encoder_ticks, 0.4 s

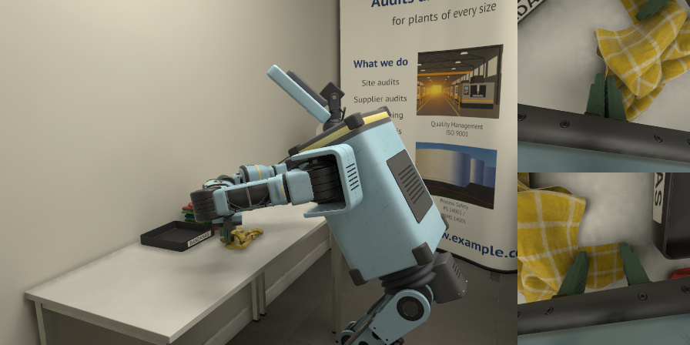R joints 103 11 -85 57 80 -83 -49, 618 -79 14, -2 5 -100, 100 7 -2, 42. L joints 106 23 -93 92 71 -64 23, 551 20 36, 22 -26 -94, -77 -64 0, 2. Torso joints 392. Base. Camera -406 1386 616, 50 -85 -19, -87 -50 -4
3225,2175,1078,2692,2961,1109,1490,42,3254,2306,991,3098,2856,1316,2308,2,392,0,0,2048

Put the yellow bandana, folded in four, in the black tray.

3222,2172,1077,2686,2958,1113,1487,39,3254,2305,991,3097,2857,1316,2307,4,392,0,0,2048
